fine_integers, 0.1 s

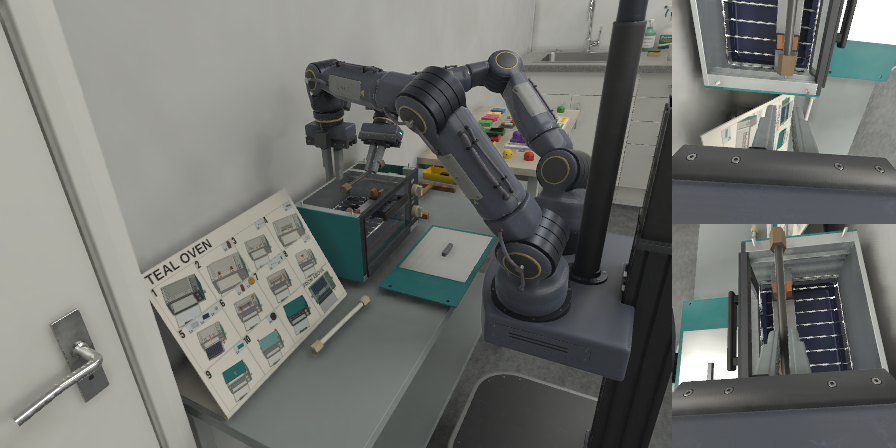R 520 -21 221, 0 65 -76, 100 0 0, 9. L 520 165 273, 0 0 -100, -100 0 0, 17. Base. Camera -62 1040 667, 50 -74 -45, -85 -52 -9
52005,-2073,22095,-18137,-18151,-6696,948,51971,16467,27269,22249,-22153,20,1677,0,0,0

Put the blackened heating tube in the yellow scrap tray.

51936,-2367,22052,-18225,-18077,-6723,24,51897,16655,27015,22223,-22223,-31,1677,-2,-9,-2
